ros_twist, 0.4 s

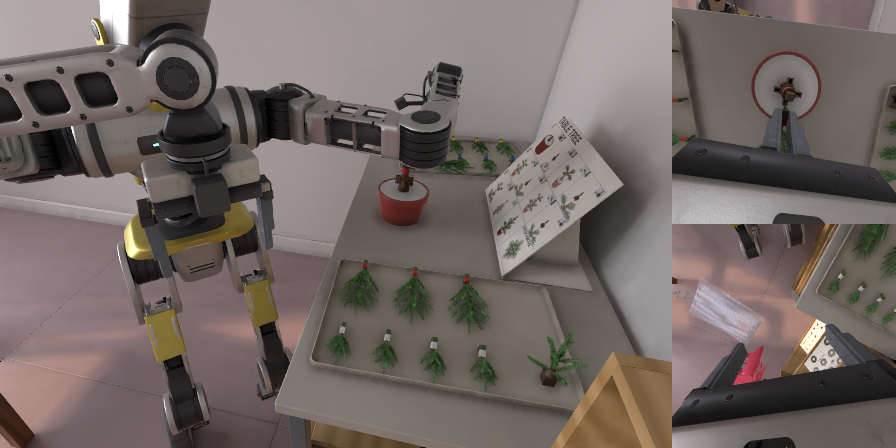R 404 0 1085, 0 0 -100, 0 100 0, 110. L 79 567 957, -12 -12 -99, -67 74 -1, 8. Base. Camera 796 -44 1376, -73 38 -56, 46 89 1

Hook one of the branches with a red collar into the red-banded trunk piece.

right_twist: {linear: {x: 0.000, y: 0.000, z: 0.000}, angular: {x: 0.00, y: 0.00, z: 0.00}}
right_gripper: {position: 0.110}
left_twist: {linear: {x: -0.006, y: -0.001, z: -0.027}, angular: {x: 0.00, y: 0.00, z: 0.00}}
left_gripper: {position: 0.000}
cmd_vel: {linear: {x: 0.000, y: 0.000}, angular: {z: 0.000}}
